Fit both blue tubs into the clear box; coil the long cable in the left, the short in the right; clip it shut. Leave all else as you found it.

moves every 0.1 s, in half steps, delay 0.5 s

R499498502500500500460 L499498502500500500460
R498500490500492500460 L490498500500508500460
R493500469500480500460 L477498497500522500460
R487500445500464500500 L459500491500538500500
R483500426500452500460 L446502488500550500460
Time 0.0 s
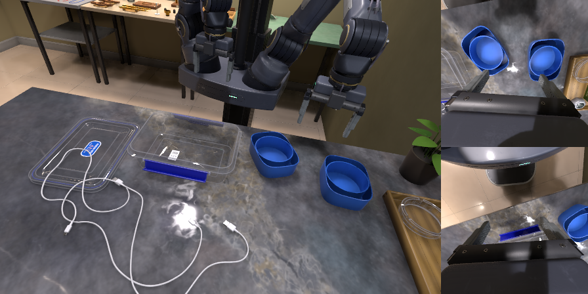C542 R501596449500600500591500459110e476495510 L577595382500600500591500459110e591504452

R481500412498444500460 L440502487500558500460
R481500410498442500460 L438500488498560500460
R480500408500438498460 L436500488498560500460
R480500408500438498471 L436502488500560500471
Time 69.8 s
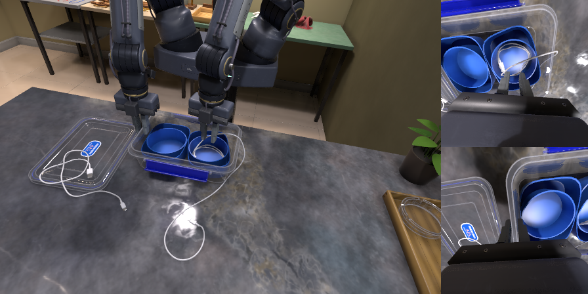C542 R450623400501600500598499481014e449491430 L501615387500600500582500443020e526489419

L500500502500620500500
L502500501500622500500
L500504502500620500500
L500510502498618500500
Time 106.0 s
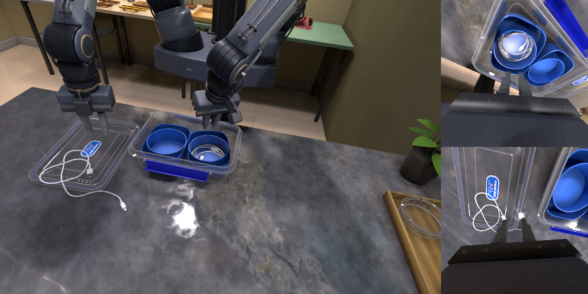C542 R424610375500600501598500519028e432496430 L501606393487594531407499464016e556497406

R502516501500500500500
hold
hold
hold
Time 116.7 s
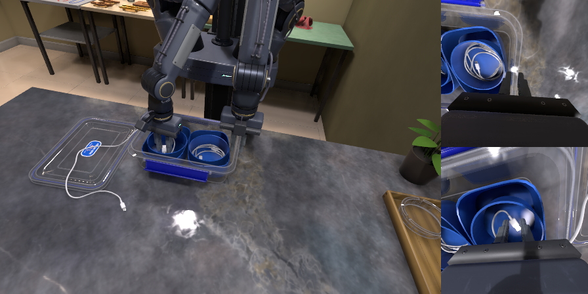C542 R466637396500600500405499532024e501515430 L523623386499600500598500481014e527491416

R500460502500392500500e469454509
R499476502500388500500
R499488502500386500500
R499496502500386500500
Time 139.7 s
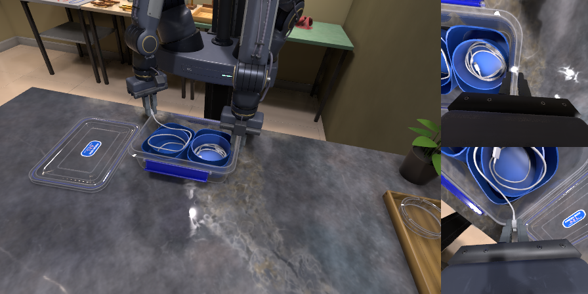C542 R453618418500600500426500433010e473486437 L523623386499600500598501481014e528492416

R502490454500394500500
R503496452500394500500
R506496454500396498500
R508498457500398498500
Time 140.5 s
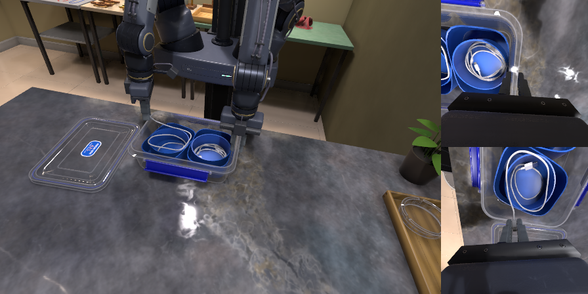C542 R453613403500600501527501404010e465484437 L523623386499600500598501481014e528491416

R528506471500396500500
R530506479500396500500
R531508484500394498500
R529510493500396498500
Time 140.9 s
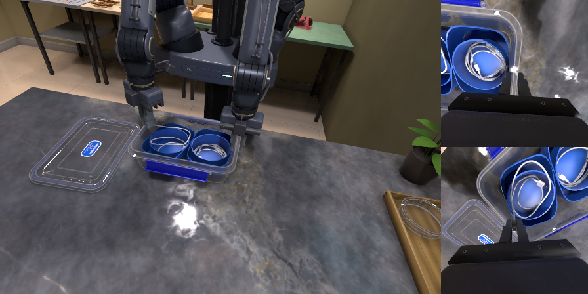C542 R457613395500600500587500451010e459487434 L523623386499600500598501481014e528491416

R528510497500394500500
R529510501500394500500
R528512506500396500500
R525516509500394500500
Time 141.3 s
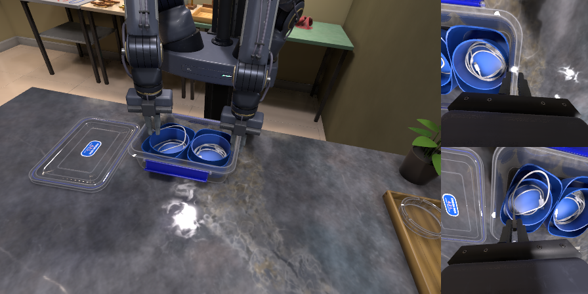C542 R463615389500600500597500526010e454490431 L523623386499600500598501481014e528491416

R521516510500394500500
R515516511500394498500
R513518513500396498500e481522488
R511520514498396500500e483522488
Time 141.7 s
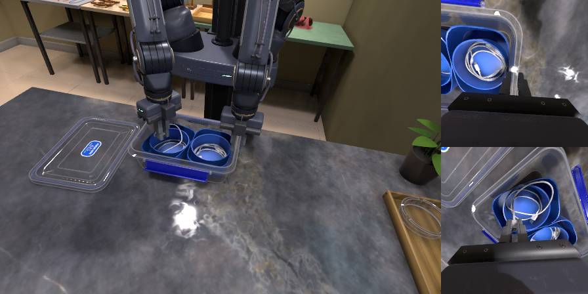C542 R469618389500600501550499587010e449494428 L523623386499600500598501481014e528491416

R511520514498394500500e478526487
R507520513500392500500e473530488
R505520511500394500500
R504520509500396500500
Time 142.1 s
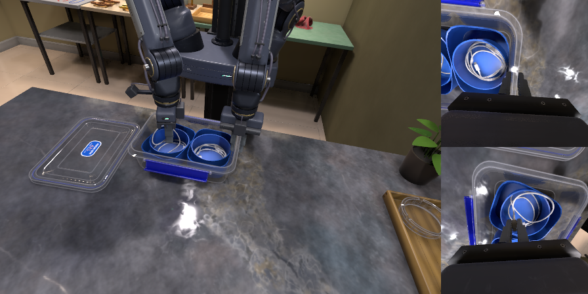C542 R473622391500600501473499596010e444499425 L523623386499600500598501481014e528491416

R504522507500404500500
R501522506500442500500
R501522506500478500500
R501518506
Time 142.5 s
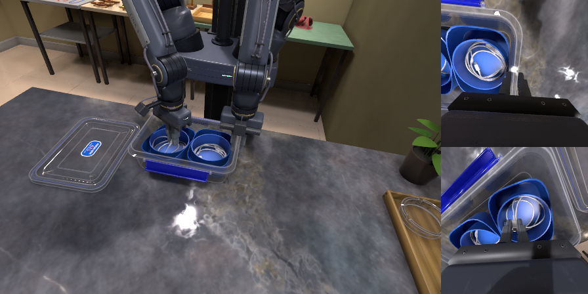C542 R475626393500600500413500549010e440504423 L523623386499600500598501481014e528491416

R501516506
R501510504
hold
hold
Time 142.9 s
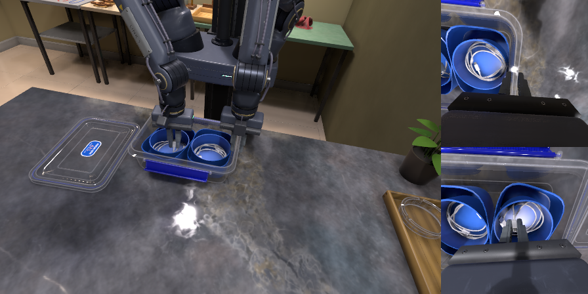C542 R475631394500600500400500505010e437510421 L523623386499600500598501481014e528491416

R500506502500500500510 L500500502500502498510
R500514502500500500509
hold
R500502502 L500496502
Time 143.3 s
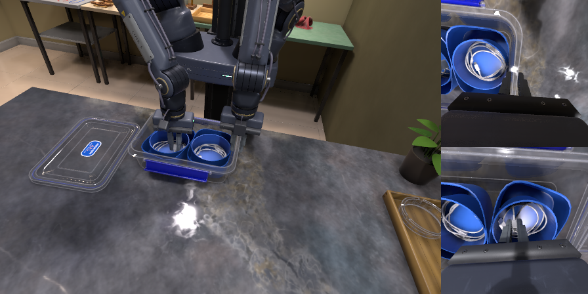C542 R476634395500600500400500505010e438511420 L523623386499600500598501481014e528491416

L500482502
R500494502 L500464502500500500500e495478522
R500476502 L500448502e500468533
R500454502 L500440502e504464536
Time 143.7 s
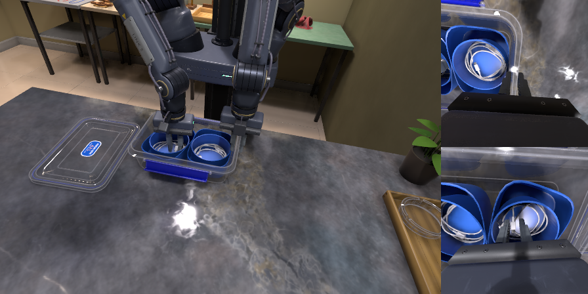C542 R476636395500600500400500505020e438513419 L523623386500600500598500481014e527491416

R500430502 L500448502e507470531
R499412502 L500462502e505478521
R491412506 L500480502e502490510
R483418508 Le500498502
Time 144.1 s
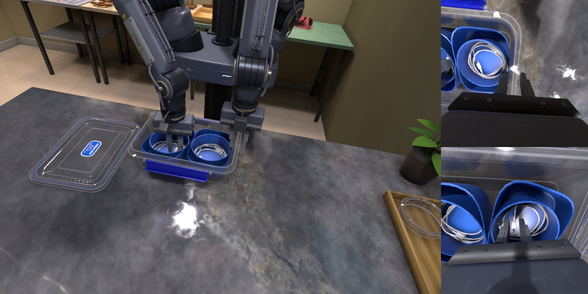C542 R476634395500600500400500505019e438511420 L523616386500600500598500481024e527487421

R481436508
R482456510
R487478507
hold
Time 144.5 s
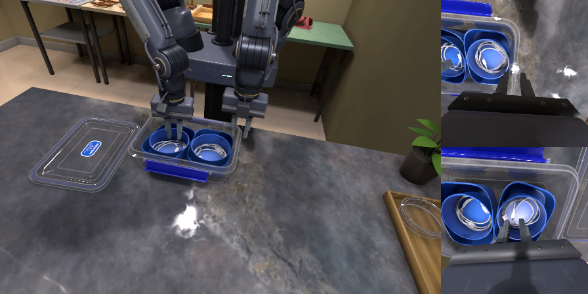C542 R475617395500600500400500505019e433500427 L523608386500600500598500481024e528482426

hold
hold
R482500502500542500527 L500498502500500500476
R460500503500584500500
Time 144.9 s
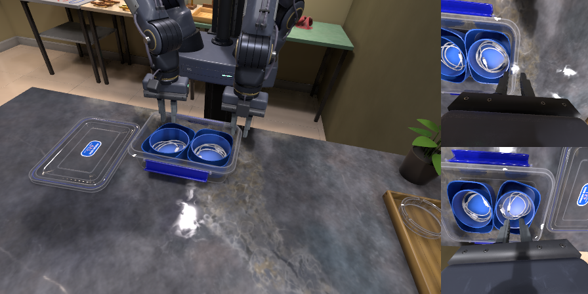C542 R471607397500600500400500505019e429494434 L523608386500600500598500481024e529482426

R437500502500602500500
R418502503500604500500
R402504502500602500500
R394504502500600500500
R387502502499602502500
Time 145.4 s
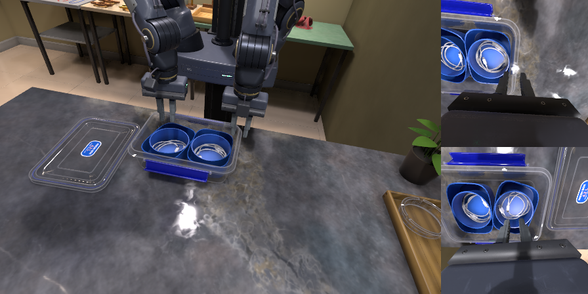C542 R468607397500600501403500525019e429492435 L523608386500600500598500481024e529482426

R385502502500602502500
R385504502500602500500
R385504502500602500500 L500500498
R390504503500602502500 L487502487503500503500
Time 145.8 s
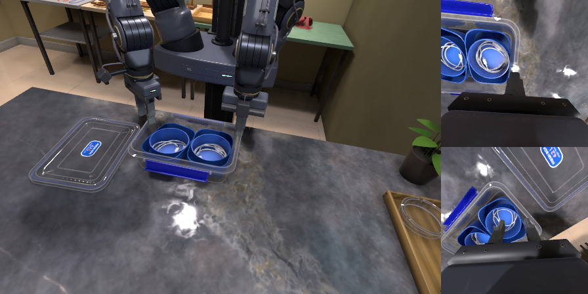C542 R450608397500600501448500585046e424489441 L523608386500600500598500481000e529482426

R390504503500602502500 L473506471505500505500
R387506502500602502500 L457512455508498508500
R392510503500600500500 L446514447511498512500
R406524504500602500500 L441514440511498514500
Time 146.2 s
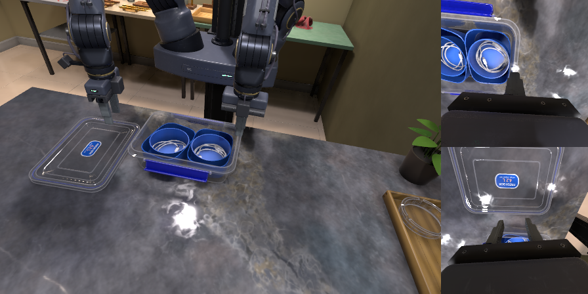C542 R425609397501600500521500598046e418488445 L523608386500600500598500481000e529482426

R429540502499596502500 L443512440511498512500
R451554503500582502500 L440514438511498512500
R472558503500558500500 L443514441511498514500
R488554503500532500500 L443512441511498514500
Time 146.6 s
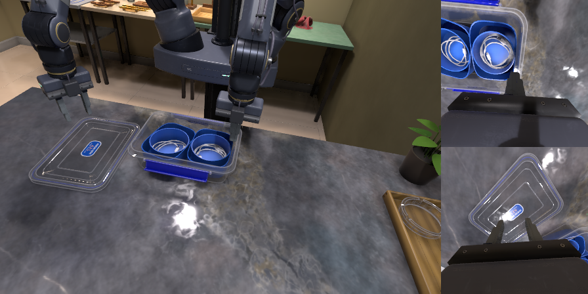C542 R401610397500600501583499556046e413492446 L515610379495600505598506482000e528488419

R498538500 L448510444509498512500
R500520502 L457508455507498511500
L468506468504498507500
L486502485503500503500
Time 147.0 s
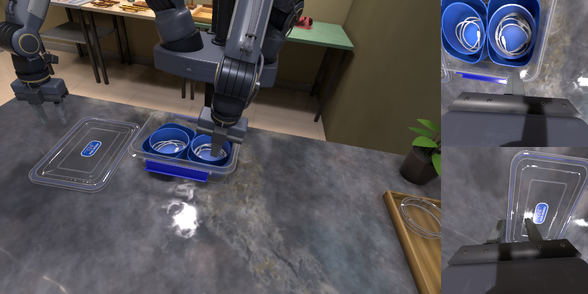C542 R387620398500600501600500494046e410501440 L502613365487598514597515484000e526501409

L497500497500500502500
L502498500
hold
hold
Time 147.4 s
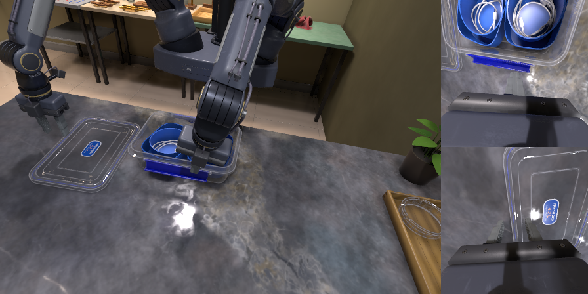C542 R386628398501600501599500485046e409505438 L492615355479596521596524487000e525514403

hold
R502498501
R504496501
hold
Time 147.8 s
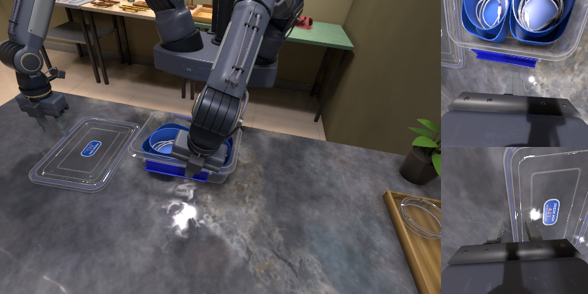C542 R386627398500600501599500485046e409505438 L490616353478595521596525487000e525515402

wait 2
R502514501499500502500
R504530499
R506538499
R504536499
R504532501
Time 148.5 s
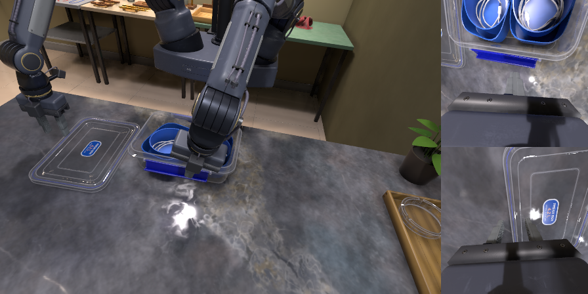C542 R386627398500600501599500485046e409505438 L490616353478595521596525487000e525515402

R502526501
R502514501
hold
hold
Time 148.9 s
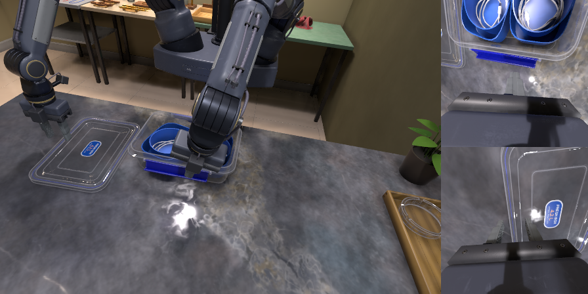C542 R387634397499600500599501485046e409510435 L490616353478595521596525487000e525515402

R500504502498500500460
R500504502498500500460
R500502502500500500460
hold
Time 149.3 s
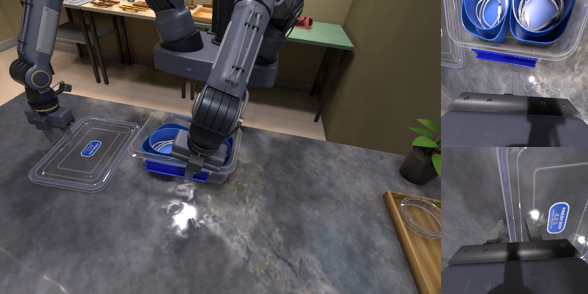C542 R387638397500600500599500485046e408513434 L490616353478595521596525487000e525515402

hold
R500504502500500502463
hold
hold
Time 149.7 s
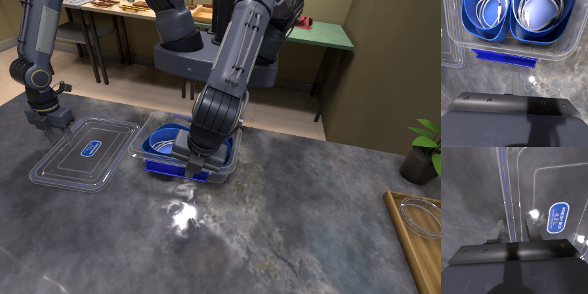C542 R387638397500600499599500485046e407513434 L490616353478595521596525487000e525515402

hold
hold
hold
hold
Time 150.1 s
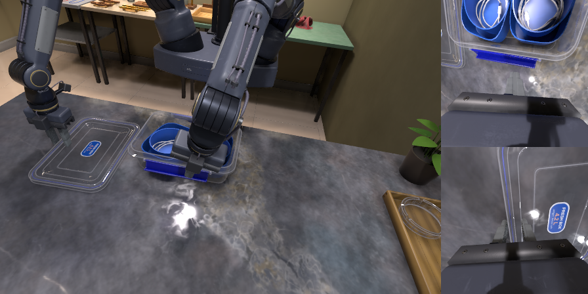C542 R386638397500600500599500485029e408513434 L490616353478595521596525487000e525515402

R504478501
R504448501
R502410501
R507396504 L503500503500500502500
R529398508 L508508500504498516500
R558412511500506500500 L516516498505496530500
R592446517500526500500 L524520496507492539500
R618478522500548500500 L522520497508492543500
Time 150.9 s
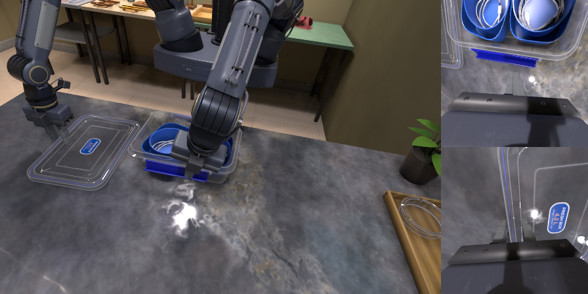C542 R387631397500600500599500485029e410505437 L490616353478595521596525487000e525515402

R627496524500558498500 L521522495508492543500
R629498525500560498500 L521520495506492544500
R629498525500560498500e599478485 L522518497507494539500
R632500527500562498500 L518514500505496532500
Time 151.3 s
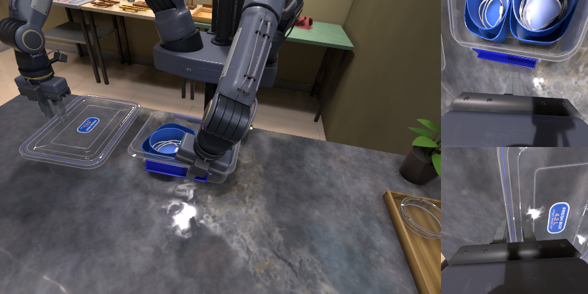C542 R395611399499600499598501481029e419489443 L492618353464590523591539490000e536518398

R631500525500562498500 L510508500502496518500
R627500526500560498500
R627500526500560498500 L499498502500500502500
R629498525500560498500
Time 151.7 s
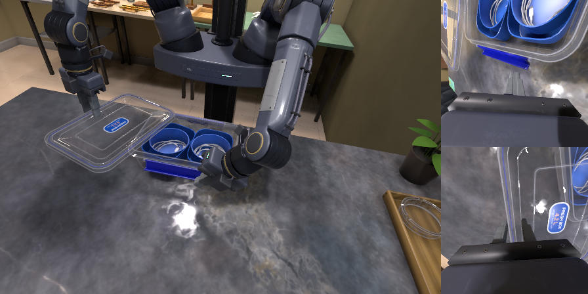C542 R422610403499600499582500442029e438483441 L497623351437573525575566498000e552529393

R631498525500560498500
R625500526500558498500
R620500523500556498500
R610502521500552498500
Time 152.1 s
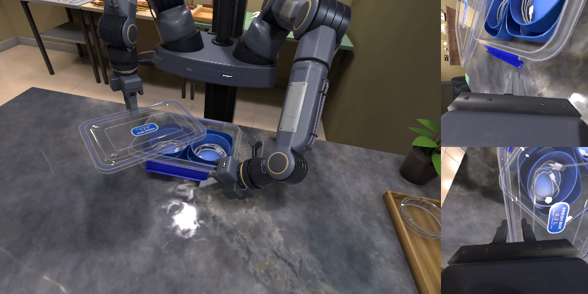C542 R449610409499600499548500412029e462480441 L498624351428565525567574501000e556533392

R578516517500536498500
R539528509500518498500
R513522503
R500506502498502500500
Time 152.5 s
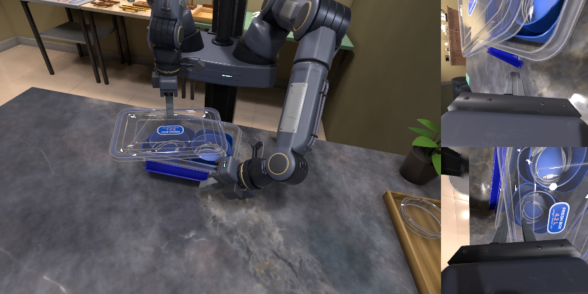C542 R476611414499600500505500400029e487481449 L499624351428564525567575501000e557533392

R499498502
hold
hold
hold
